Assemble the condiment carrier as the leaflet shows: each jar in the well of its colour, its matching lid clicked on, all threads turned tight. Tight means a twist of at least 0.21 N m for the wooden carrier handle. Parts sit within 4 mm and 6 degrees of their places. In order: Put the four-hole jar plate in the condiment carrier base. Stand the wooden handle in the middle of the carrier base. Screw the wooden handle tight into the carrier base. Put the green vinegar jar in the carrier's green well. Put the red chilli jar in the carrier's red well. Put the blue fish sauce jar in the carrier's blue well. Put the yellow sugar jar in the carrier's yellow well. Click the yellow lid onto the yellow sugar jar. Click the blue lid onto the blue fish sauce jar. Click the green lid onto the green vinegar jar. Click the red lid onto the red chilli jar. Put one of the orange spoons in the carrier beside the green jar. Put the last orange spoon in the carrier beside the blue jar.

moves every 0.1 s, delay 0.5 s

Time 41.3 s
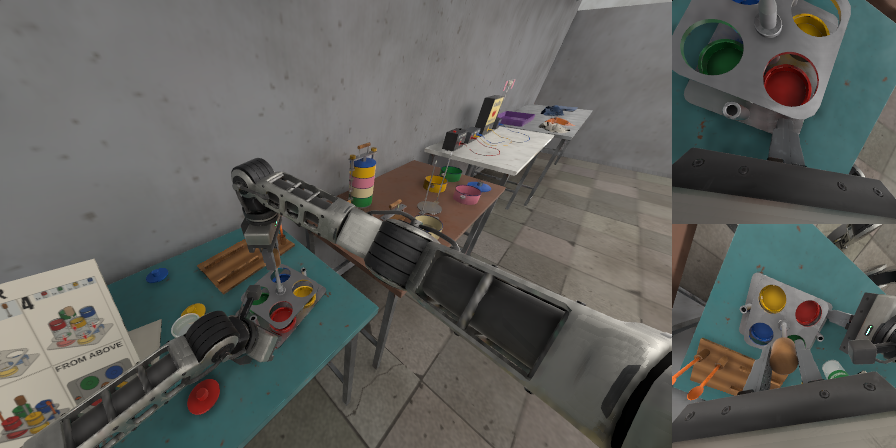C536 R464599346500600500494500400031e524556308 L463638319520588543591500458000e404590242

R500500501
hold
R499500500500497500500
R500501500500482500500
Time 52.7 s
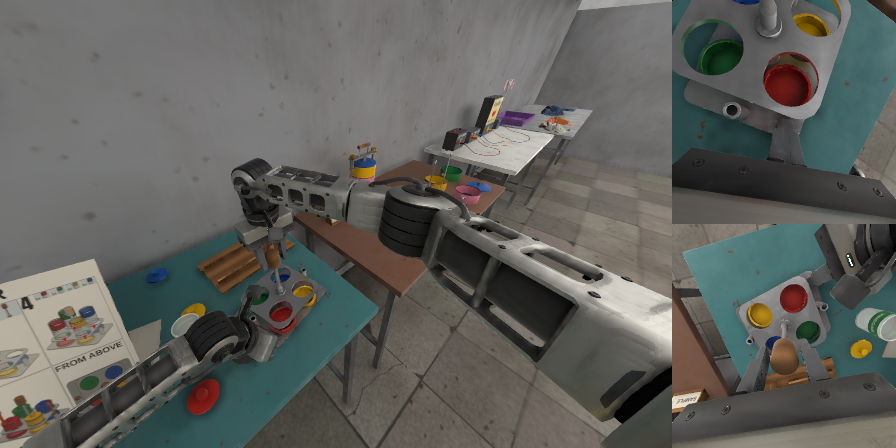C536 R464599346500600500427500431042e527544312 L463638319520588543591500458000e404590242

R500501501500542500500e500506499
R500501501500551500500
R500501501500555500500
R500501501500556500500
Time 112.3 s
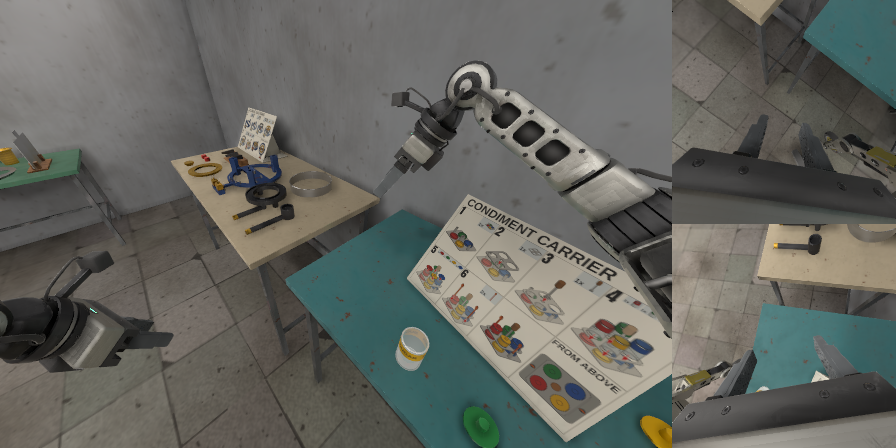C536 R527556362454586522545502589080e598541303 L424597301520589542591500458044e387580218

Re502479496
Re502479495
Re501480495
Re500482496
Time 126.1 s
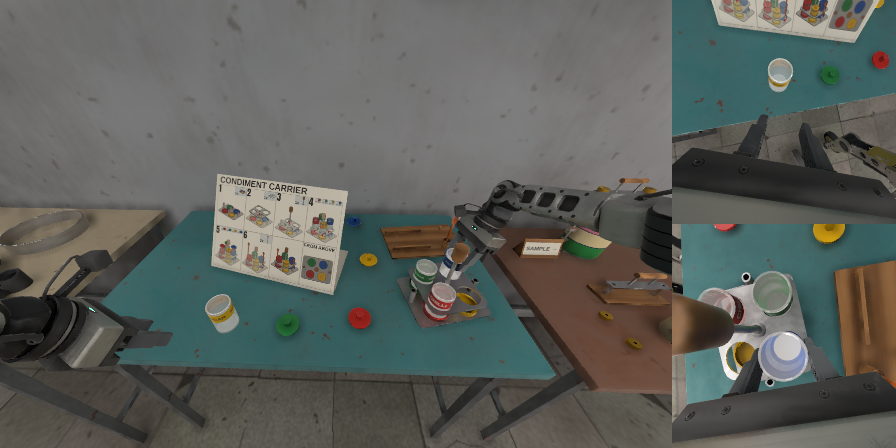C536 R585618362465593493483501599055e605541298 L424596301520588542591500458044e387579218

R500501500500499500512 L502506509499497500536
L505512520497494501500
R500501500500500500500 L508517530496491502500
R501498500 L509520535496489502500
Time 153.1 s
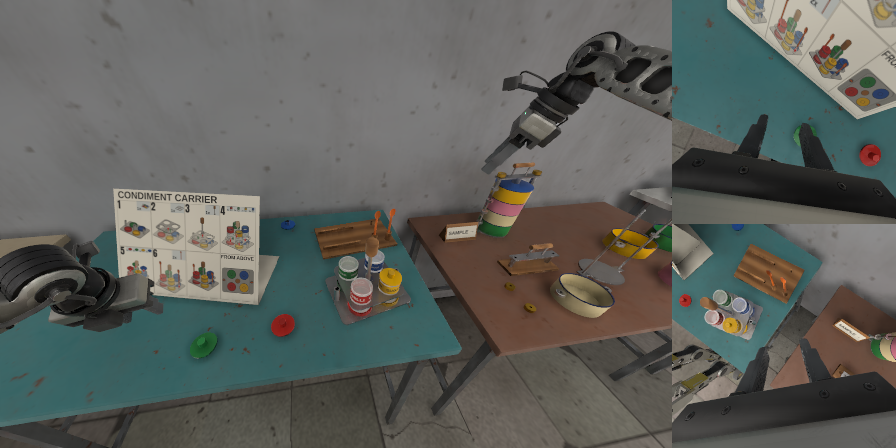C536 R589551374468591526557497582044e610519290 L403605316487593534594500534044e376555233

B512501577
B512501574
B511501571
B511501568
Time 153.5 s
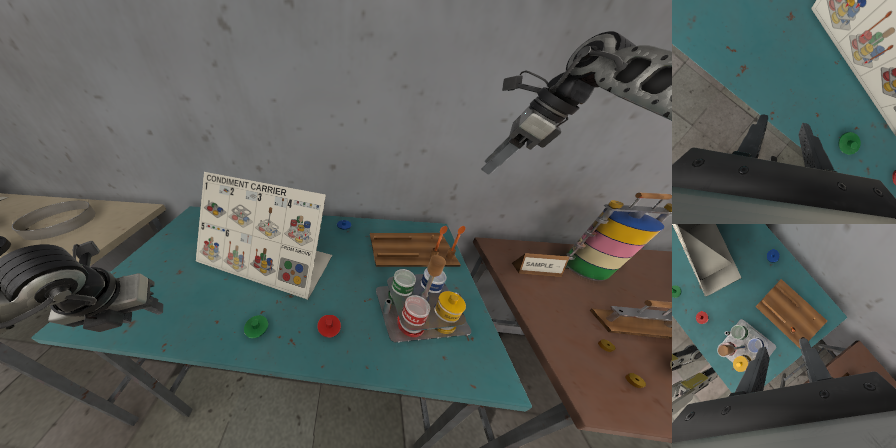C536 R589551374468591526557497582044e610519290 L403605316487593534594500534044e376555233

B510500564
B510500559
R501500499 B509500554
B508501549
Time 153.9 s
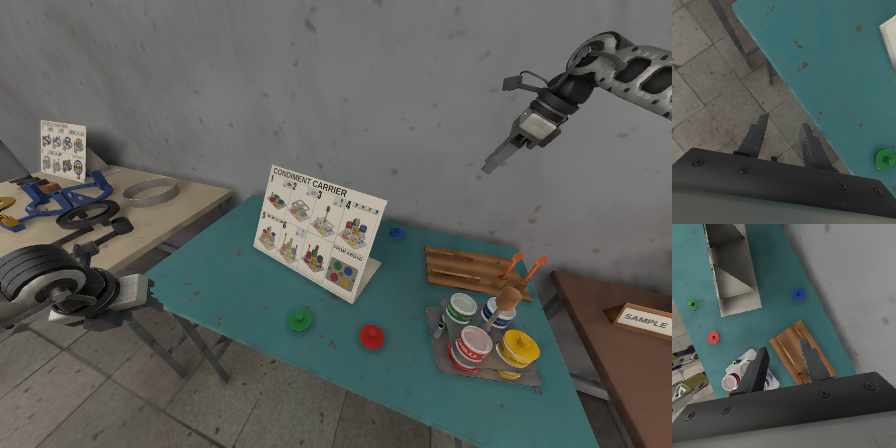C536 R589551374468591526557497582044e610519290 L403605316487593534594500534044e376556233

B507501544
L501500500 B506500539
R501500500 L501500501 B505500534
B505500528
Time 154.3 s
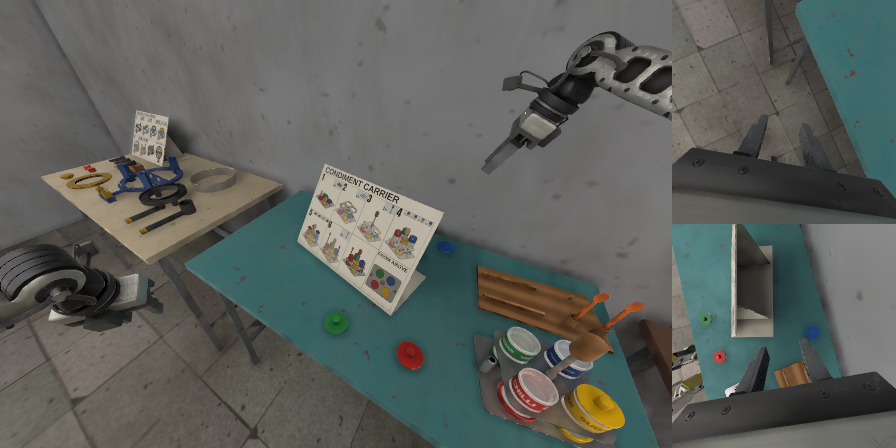C536 R589551374468591526557497582044e610519290 L403605316487593534594500534044e376555233

B504500522
B503500516
R502500499 L501500501 B501500510
hold
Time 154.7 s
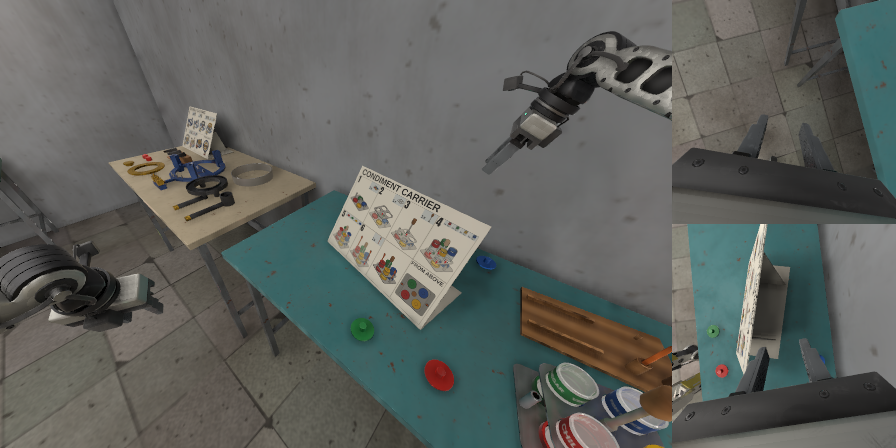C536 R590551374469591526557497582044e611519290 L403606316488593534594500534044e377556234

hold
hold
hold
hold
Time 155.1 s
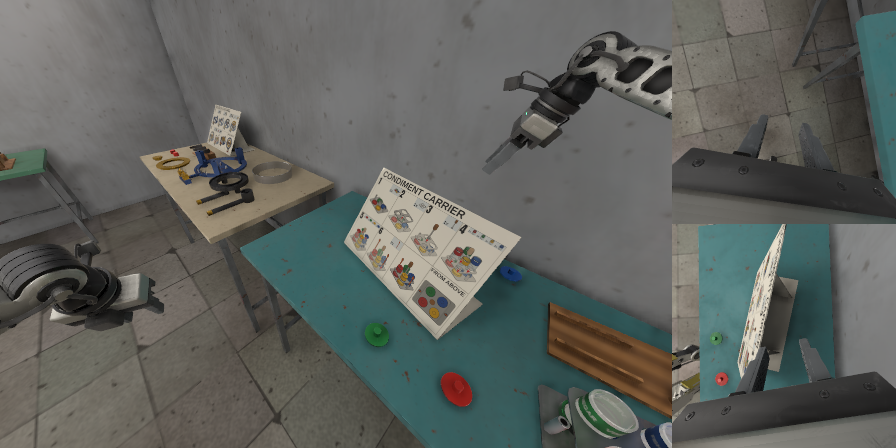C536 R590551374469591526557497582044e611519290 L403606316487593534594500534044e376556234

R505511502500504500500
R511524505501509501500
R518537507501514501500
R521544508501517501500
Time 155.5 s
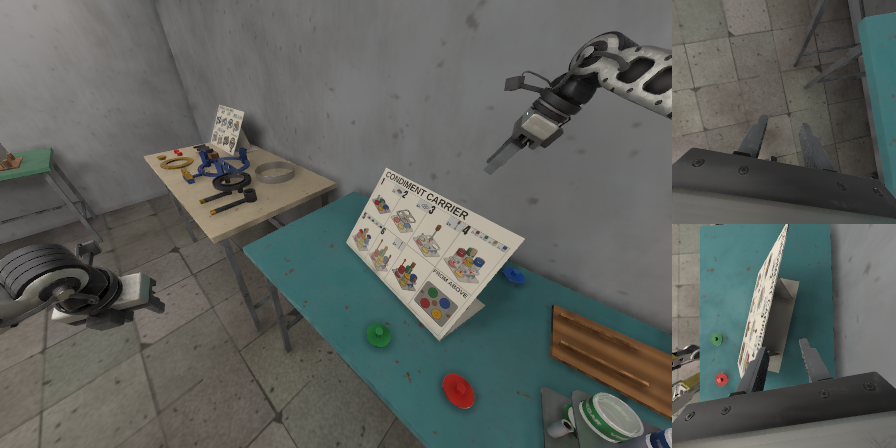C536 R590551374468591526557497582044e611519290 L403606316487593534594500534044e377556234

R523547508501519501500
R524548507502521501500
R524549505502521501500
R525548504502522501500
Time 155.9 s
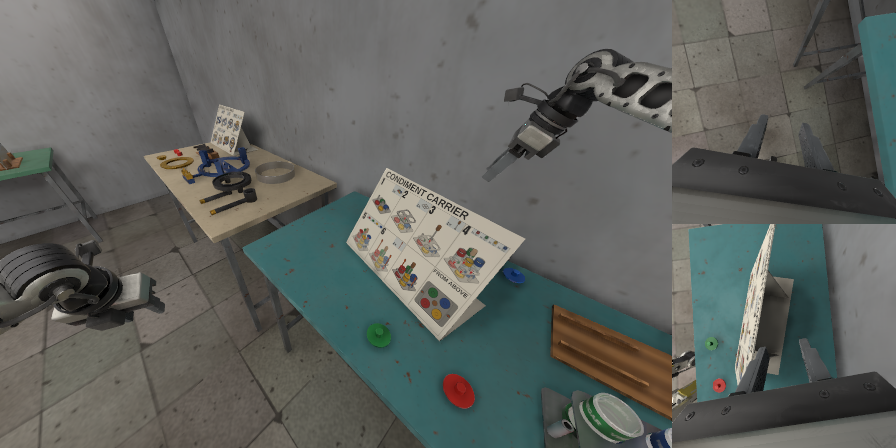C536 R593558375470591529564496576044e612521289 L404606316487593534594500534044e377556234

R525548502501522501500
R527547499501523501500
R529546494501524501500e503508497
R530545490501525501500e503505497
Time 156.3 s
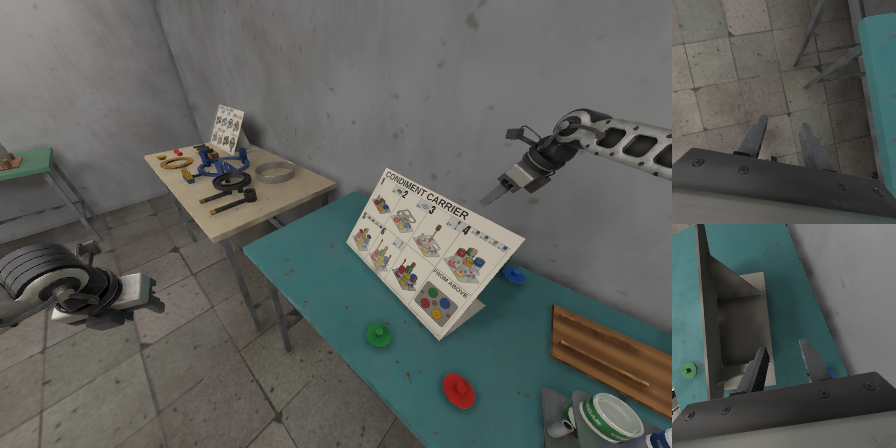C536 R603578378479590538584496554044e615527286 L404606316487593534594500534044e377556234

R531542486501525501500
R533538483501525501500
R535532477501525501500
R535526474501525501500
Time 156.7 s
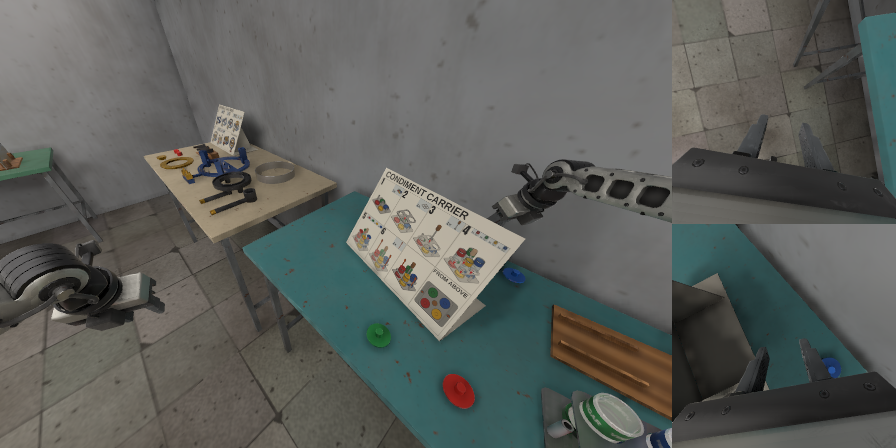C536 R614599378492589545597497523044e617533284 L404606316487593534594500534044e377556234

R529517477500520501500
R520509483500514501500
R511504491500508500500
R503501497
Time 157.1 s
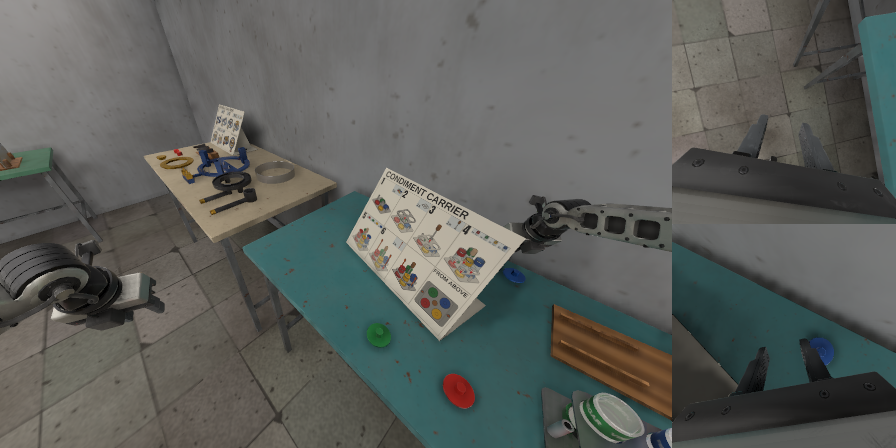C536 R628617372507588546599499486044e618536282 L404605316487593534594500534044e377556234

hold
hold
hold
R501508504
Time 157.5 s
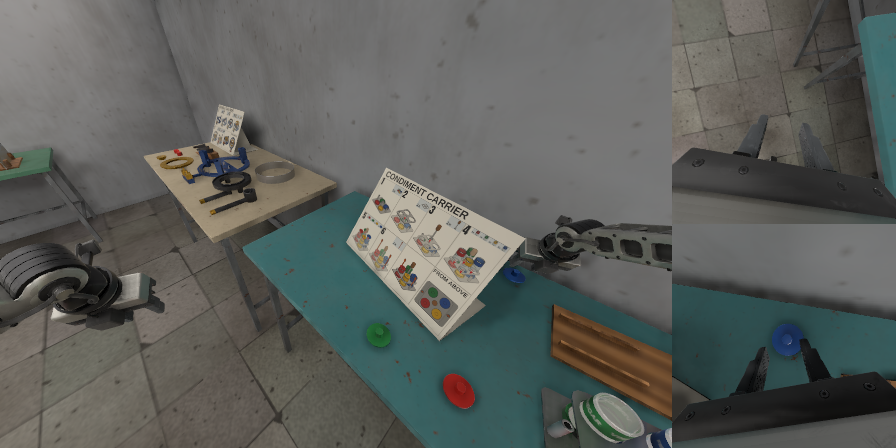C536 R639623363518588543592500461044e620537278 L403605316487593534594500534044e376556234

R503517508
R503521510
R504519510
R504516508
R503513506
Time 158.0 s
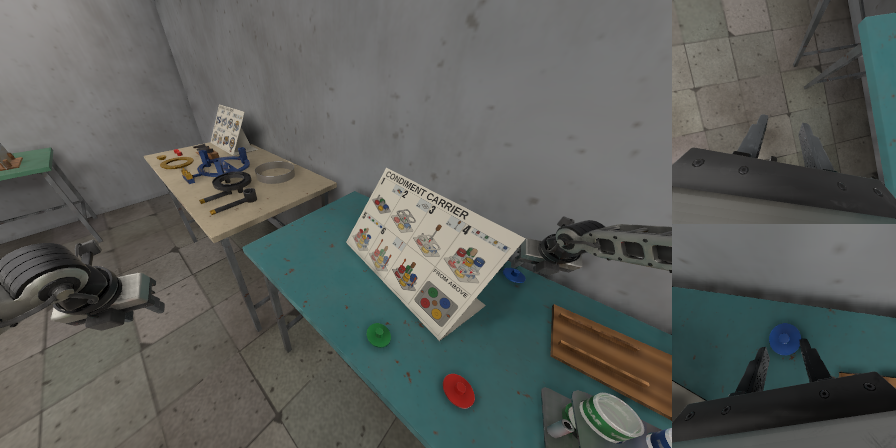C536 R639623363519588543592500460044e620537278 L403605316487593534594500535044e377556234

R501507503
hold
hold
R500500500500500500465
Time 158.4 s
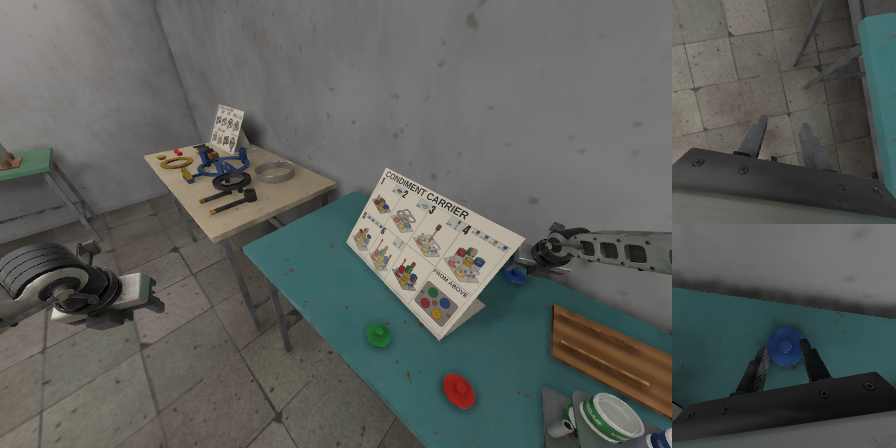C536 R641631366519588543592500460044e615542285 L404605316487593534594500534044e377556234

hold
hold
hold
hold
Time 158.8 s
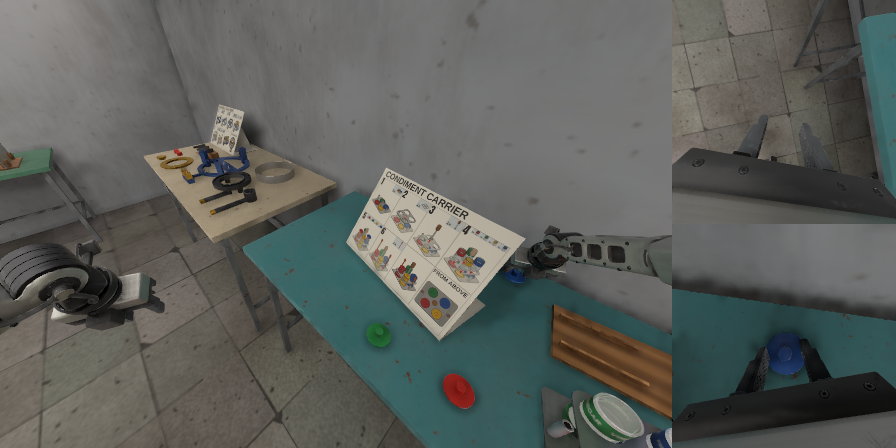C536 R642634368519588543592500460044e613545288 L404605316487593534594500534044e377556234

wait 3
R498488502499496501500
R496474505498492501500
R491462510497488501500
R484457514496484501500
R479455516496482501500
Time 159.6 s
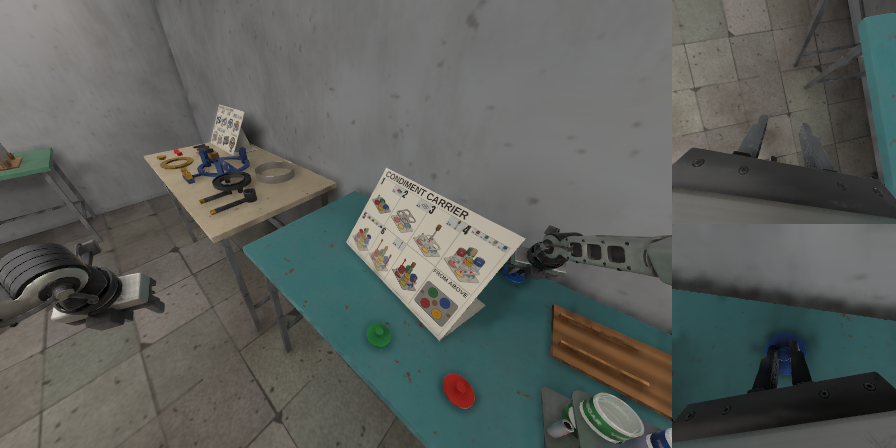C536 R642634368519588543592500460016e613545288 L404605316487593534594500534044e377556234

R477455514497481501500
R474454511497481500500
R471454507497482500500e500483500 Le500499500
R468454503498482500500e502484497
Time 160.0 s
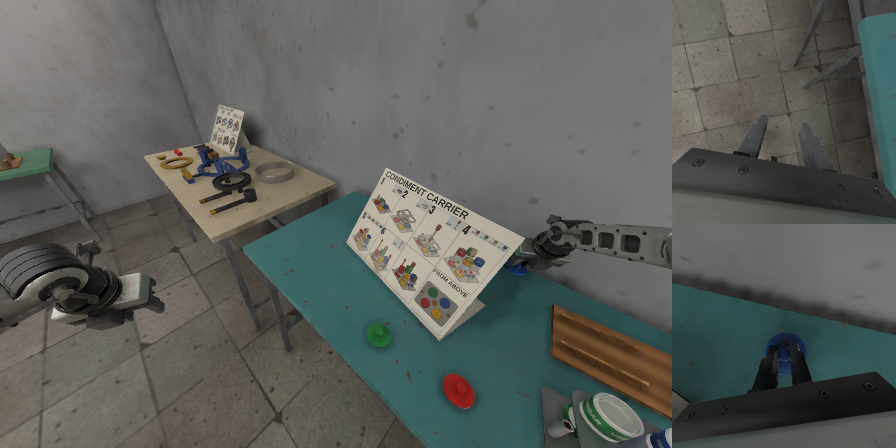C536 R640625370513590543595500470016e615541286 L403605316487593534594500534044e376556234

R467455499499482500500e503485495
R466456496499482501500
R464457493500482501500
R462459491501482501500
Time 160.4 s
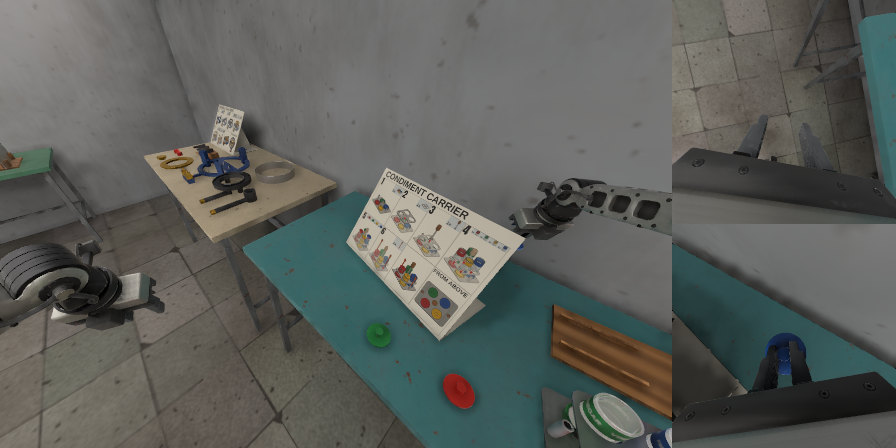C536 R630605376501592540600500497016e615535286 L403605316487593534594500535044e376556234

R460460490501482501500
R458463490501483501500
R456466489502483502500
R453469488503483502500
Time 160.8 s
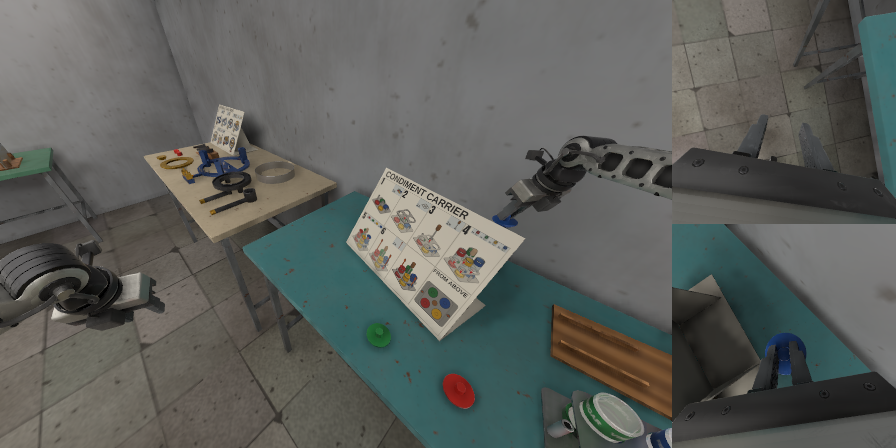C536 R616585376491593537597500524016e616529284 L404605316487593534594500534044e376556234

R451473489502484502500
R449481491502484503500
R450488492502485503500e494492507
R459495494502488502500
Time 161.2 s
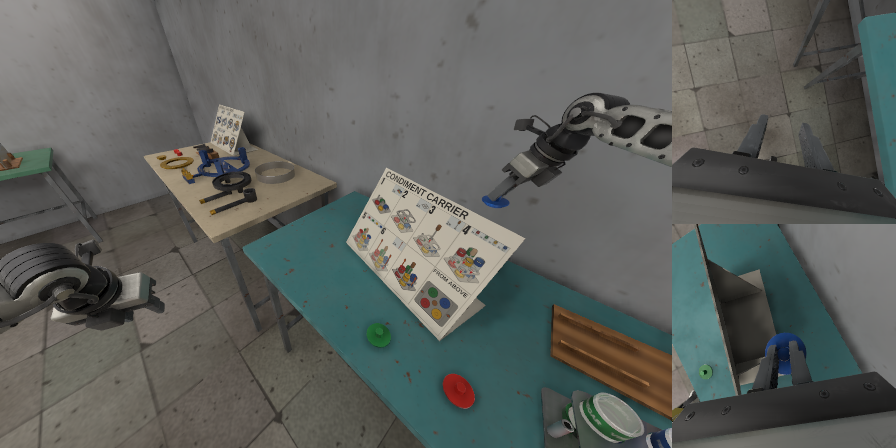C536 R598568372480592535587500549016e617526282 L403605316487593534594500535044e376556234

R471498497501492502500
R485501499
R495501500500499501500
hold
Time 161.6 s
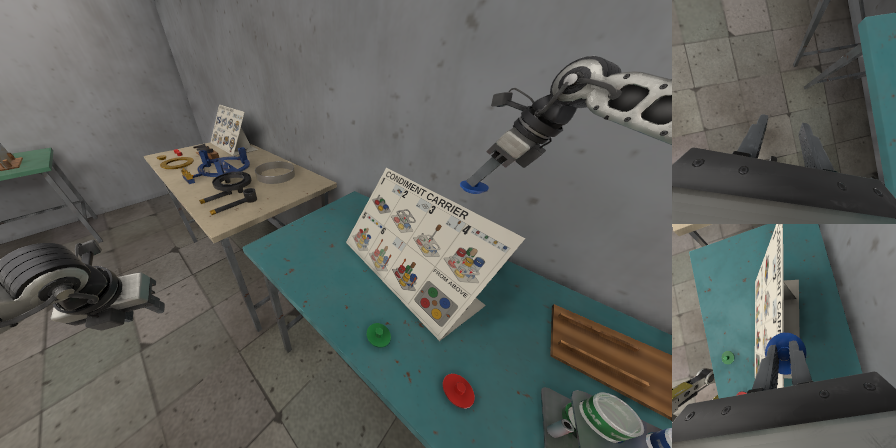C536 R578557368470590532573500569016e616523283 L404605316487593534594500535044e377556234

hold
hold
hold
R501500500
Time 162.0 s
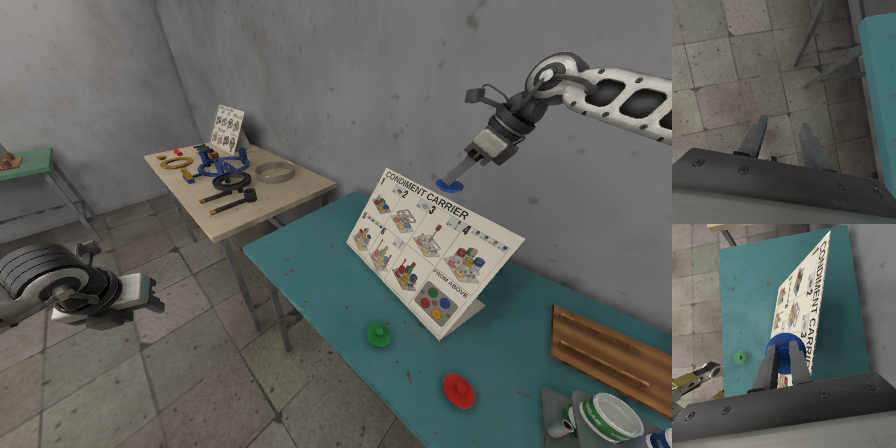C536 R564555366463588529563501577016e614521286 L404606316487593534594500534044e377556234

hold
R501500500
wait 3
B498500500
B492500500
B484500500
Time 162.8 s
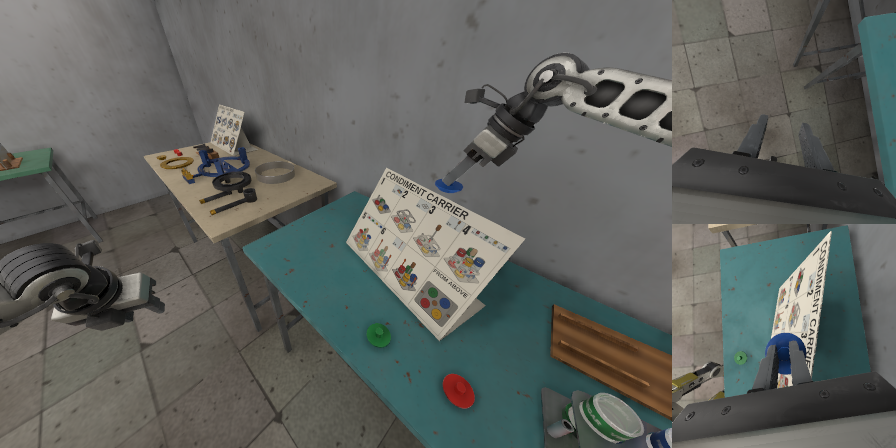C536 R564556366463588529563501577016e614522286 L404605316487593534594500534044e377556234

B475500500
B467500501
B459500501
B453500501
B447500501
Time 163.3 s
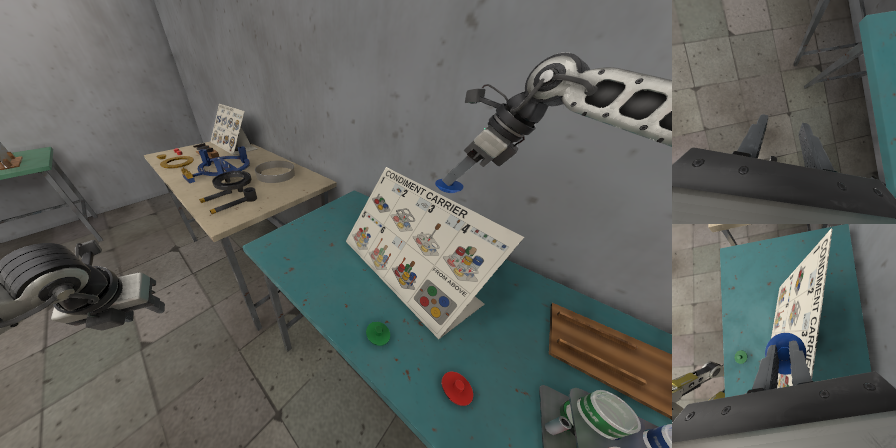C536 R565556366463588529563501577016e614522286 L404606316487593534594500534044e376556234

B441500501
B437500501
B434500501
B431500501
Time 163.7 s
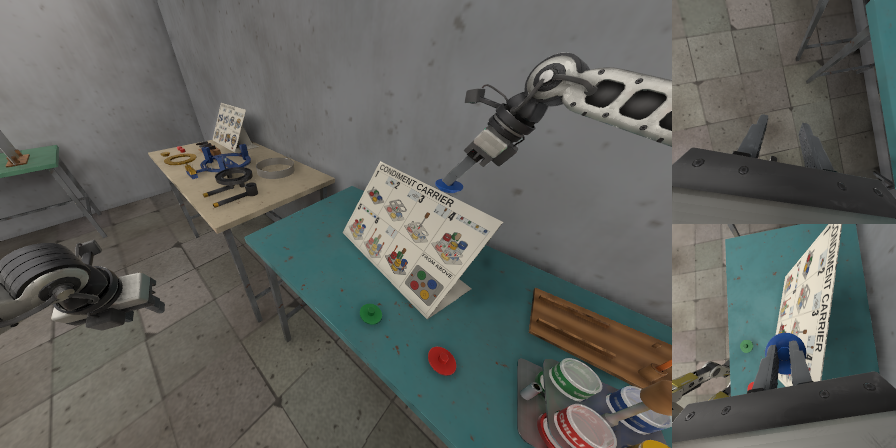C536 R565556366463588529563501577016e614522288 L404606316487593534594500534044e376556236

B429500501
B429500501
B430500501
B432500501
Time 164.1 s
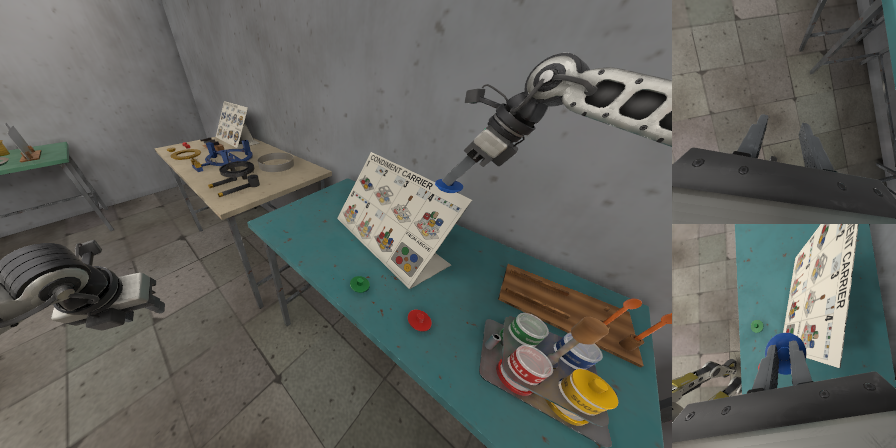C536 R564556366463588529563501577016e614522289 L404605316487593534594500534044e376556238

B434500501
B438500501
B442500501
B448500501
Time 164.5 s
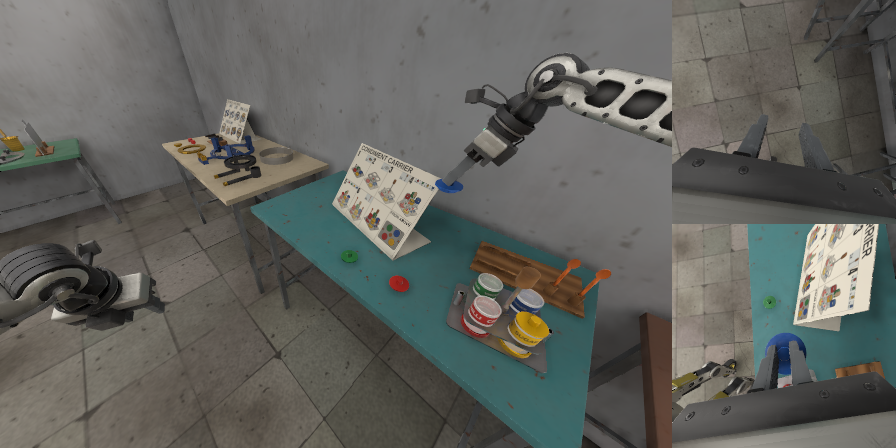C536 R564555366463588529563501577016e613522290 L403605317487593534594500534044e376556238

B454500501
B462500501
B469500500
B477500500
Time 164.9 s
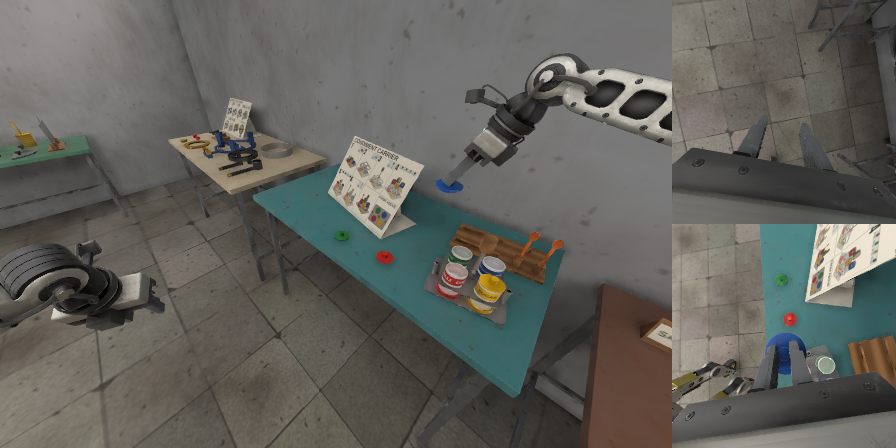C536 R564555366463588529563501577016e614522289 L403605317487593534594500534044e376556237

B485500500
hold
B503500495
B512499485
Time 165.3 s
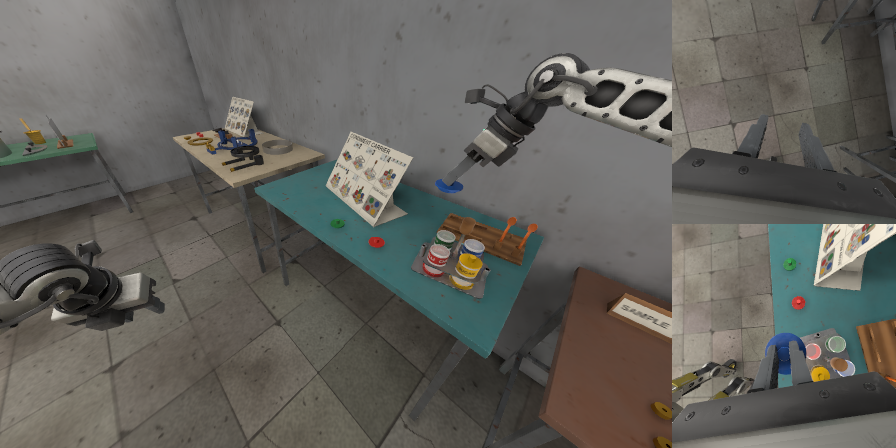C536 R564555366463588529563501577016e614522288 L403605317487593534594500534044e376556236

B520499472
R502501501 B528499461
L501501502 B536499451
B542498442
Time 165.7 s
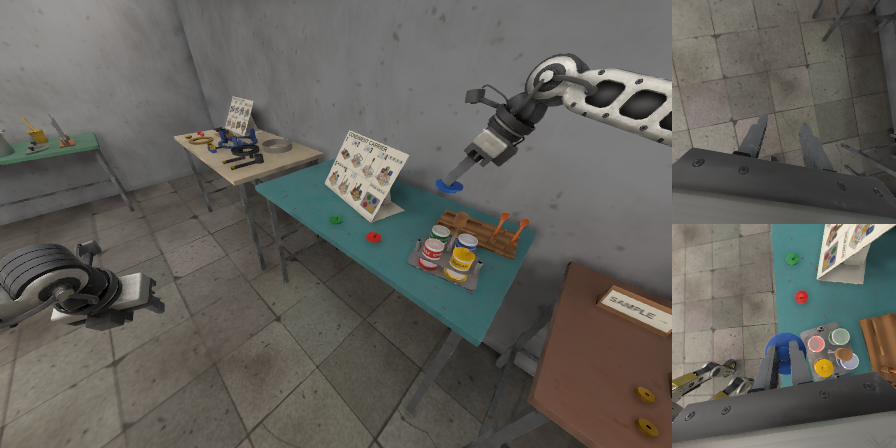C536 R564555366463588529563501577016e614522286 L403605317487593534594500535044e376556234

B547497434
R501500500 B552496428
L501499500 B555496424
B556496422
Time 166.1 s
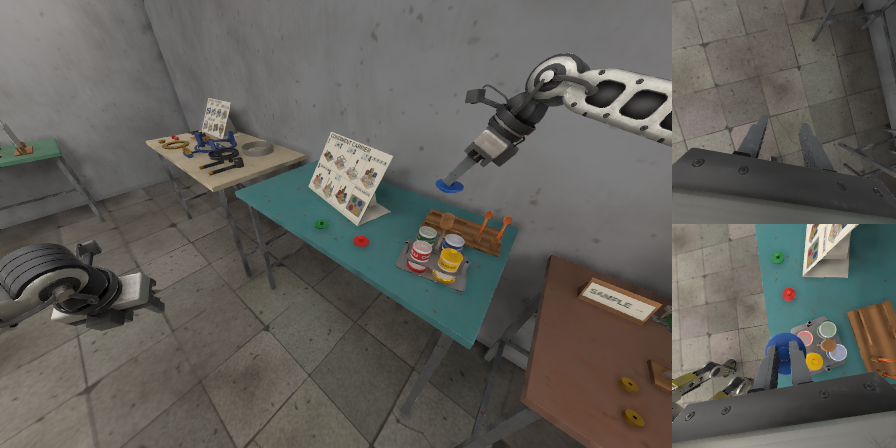C536 R565555366463588529563501577016e614522286 L404605317487593534594500534044e377556230

R501501500 B556496422
B555496424
B553496427
L500500500 B549497432
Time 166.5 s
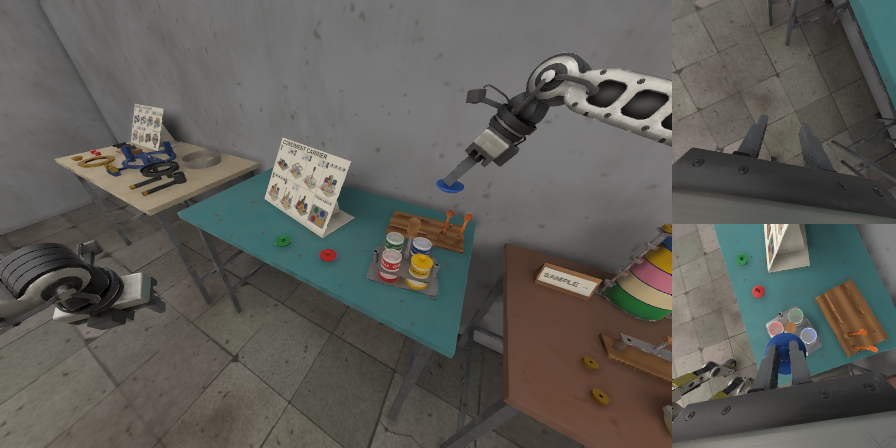C536 R565555366463588529563501577016e613522286 L404606317487593534594500534044e377556228

B543498439
R499499500 B537498448
B530498458
B523499469
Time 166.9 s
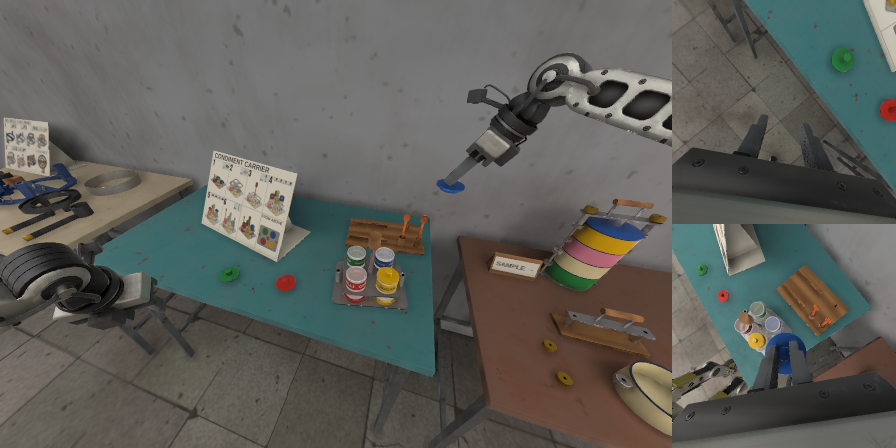C536 R565556366463588529563501577016e614522286 L404606317487593534594500534044e377556228

B514500481
R499499499 L499499498 B505500492
R498499499
L499499498
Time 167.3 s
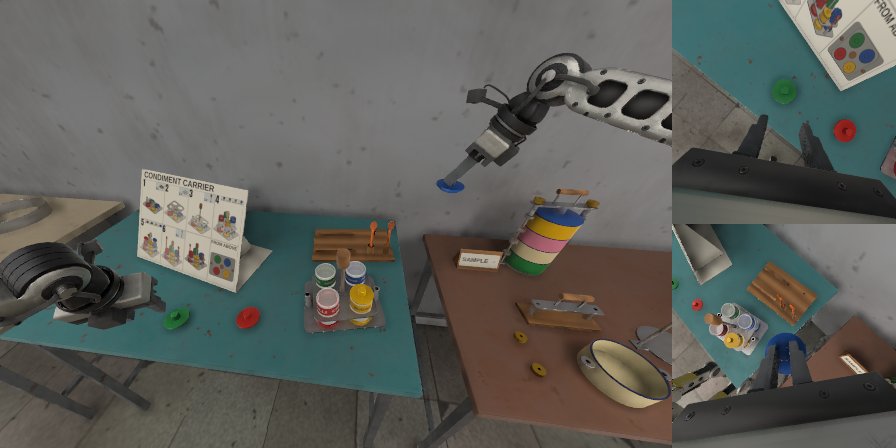C536 R565555366463588529563501578016e614522286 L404606317487593534594500535044e377556231

R500500500
hold
hold
hold
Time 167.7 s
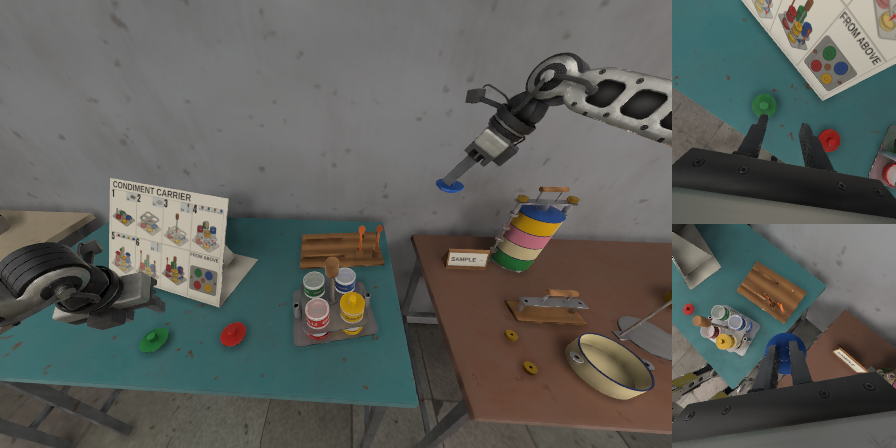C536 R565556366463588529563501578016e614522286 L404605316487593534594500535044e377556234

R491508498500499500500 L494510497
R481517495500497500500 L487521495
R470525492500495500500 L480530492
R464530490500494500500 L478533491
R462534489500494500500 L481529492
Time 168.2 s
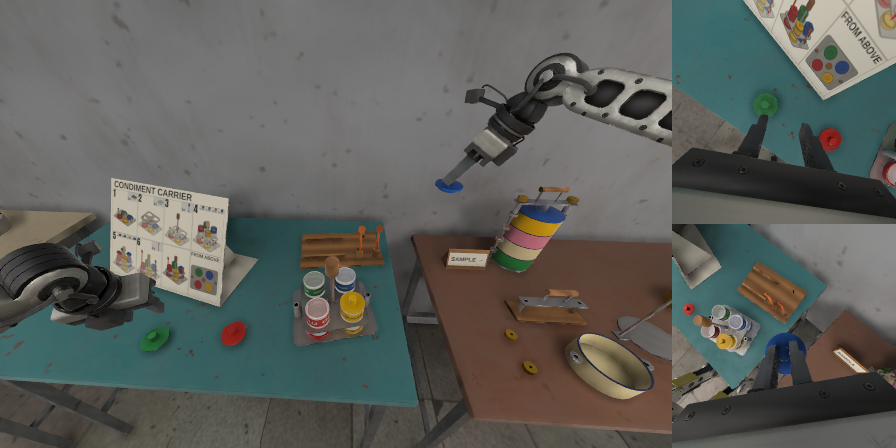C536 R564555366463588529563501578016e614522286 L403605316487593534594500534044e376556234

R461535489500494500500 L486521495
R461534489500494500500 L493511497
R461534490501494500500e487503515
R461534489501494501500e484503517
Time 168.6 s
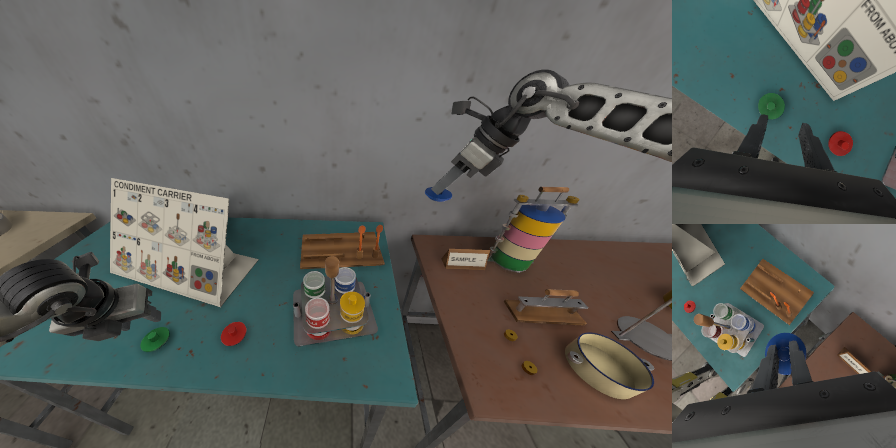C536 R557562364462588528560501580016e614523287 L398613315487593534594500535044e376556230

R461534489500494501500
R461534489500494500500
R462534490500494500500
R463532490500494500500
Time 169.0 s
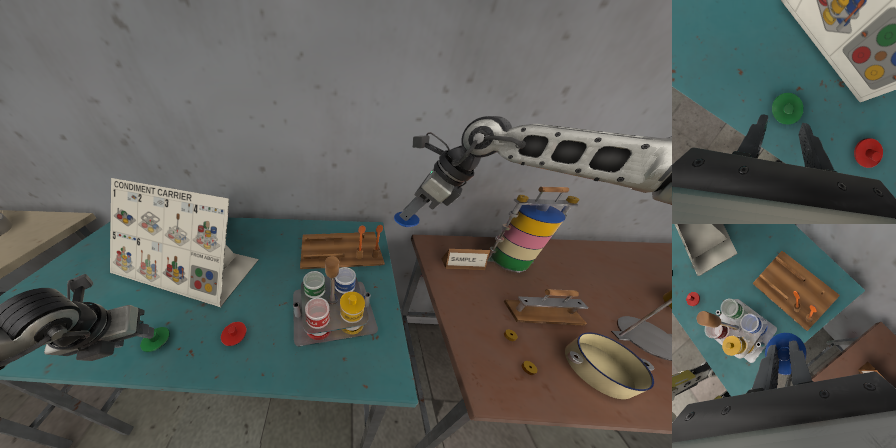C536 R540577360460588524553501585016e610526292 L392623312487593534594500534044e376557227

R466530491501495500500
R472524492501496500500
R481517494500497500500
R491508497
